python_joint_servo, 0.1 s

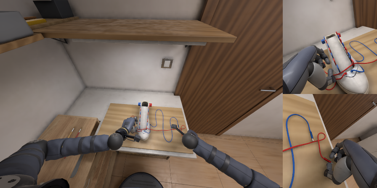R joints 11 47 -51 115 0 -89 101, 406 -284 868, 0 0 -100, 70 -71 0, 5, tips 17 32 106, 18 61 108, 7 43 74, -10 40 66, -21 39 59. L joints 30 44 -80 123 -18 -61 99, 436 62 952, 29 -34 -89, -95 -1 -30, 5, tips 17 -33 106, 18 -62 108, 7 -43 74, -10 -40 66, -21 -39 60. Torso joints 846. Base. Camera 132 7 1561, 71 6 -70, 8 -100 0
right.servo_j([0.189, 0.823, -0.893, 2.004, 0.007, -1.556, 1.756])
right.gripper.move(0.005)
right.move_thumb(0.017, 0.032, 0.106)
right.move_index(0.018, 0.061, 0.108)
right.move_middle(0.007, 0.043, 0.074)
right.move_ring(-0.010, 0.040, 0.066)
right.move_little(-0.021, 0.039, 0.059)
left.servo_j([0.529, 0.764, -1.389, 2.140, -0.322, -1.067, 1.735])
left.gripper.move(0.005)
left.move_thumb(0.017, -0.033, 0.106)
left.move_index(0.018, -0.062, 0.108)
left.move_middle(0.007, -0.043, 0.074)
left.move_ring(-0.010, -0.040, 0.066)
left.move_little(-0.021, -0.039, 0.060)
torso.move(0.846)
base.move(0.000, 0.000, 0.000)

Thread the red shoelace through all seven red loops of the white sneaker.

right.servo_j([0.187, 0.821, -0.893, 2.002, 0.006, -1.558, 1.760])
right.gripper.move(0.004)
right.move_thumb(0.017, 0.034, 0.106)
right.move_index(0.018, 0.059, 0.107)
right.move_ring(-0.010, 0.041, 0.065)
left.move_middle(0.007, -0.044, 0.074)
left.move_ring(-0.010, -0.040, 0.065)
